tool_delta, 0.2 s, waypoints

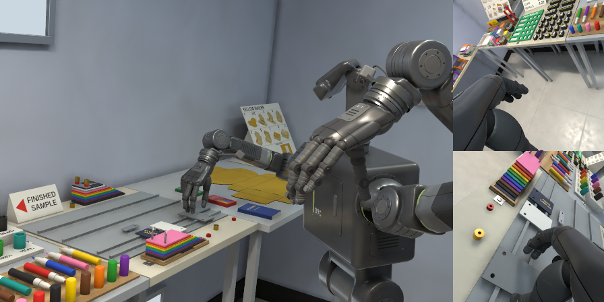R -42 510 1689, 0 100 0, -50 0 -87, 61, tips 15 9 125, 24 84 125, 6 85 126, -10 41 66, -22 39 60. L 170 201 794, 0 100 0, 95 0 31, 96, tips 15 12 123, 21 -106 124, 4 -106 125, -13 -107 122, -28 -104 102. Base. Camera 556, 2 19 98, 100 -10 0

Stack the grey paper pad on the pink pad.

R500500503500500500500t500500500i500500500m500499500r500500500l501500499 L500500500
